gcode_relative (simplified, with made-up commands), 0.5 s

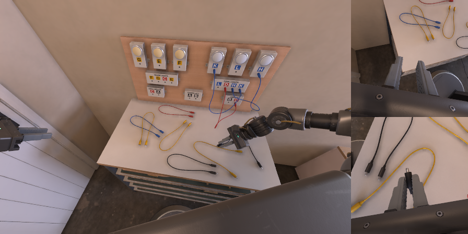R 403 -334 111, 13 60 -79, 98 6 21, 12. L 488 390 337, 44 -50 -74, -75 -67 0, 25. Base. Head -13 50. Camera 124 -17 746, 63 -14 -77, -22 -98 0

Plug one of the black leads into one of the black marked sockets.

T1 G91 G1 X93.1 Y79.1 Z11.0 A0.9 B5.8 C-39.8 S0.4
